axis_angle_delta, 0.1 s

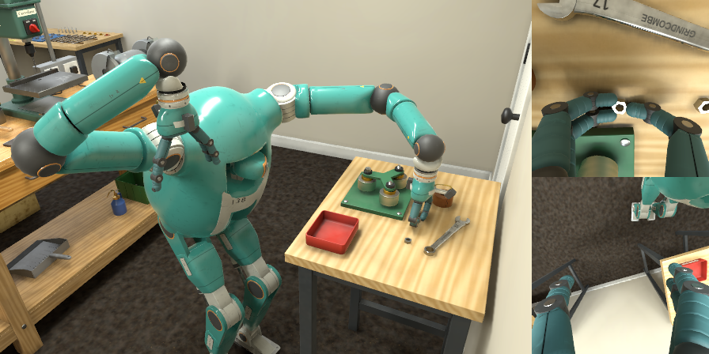R 280 -300 1161, 0 0 -100, 0 100 0, 126, tips 0 -75 146, 12 74 147, -12 74 147. L 569 246 849, -1 1 -100, 15 -99 -1, 10, tips 0 16 128, 12 -12 130, -12 -12 130. Base. Camera 957 -749 1591, -61 62 -50, 73 68 -5

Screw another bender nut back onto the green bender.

right position: 0.0 0.0 0.0
left position: 0.0 0.0 -0.1; gripper: 0.0; thumb: 0.0 -0.5 -0.2; index: 0.0 0.5 -0.2; middle: 0.0 0.6 -0.2
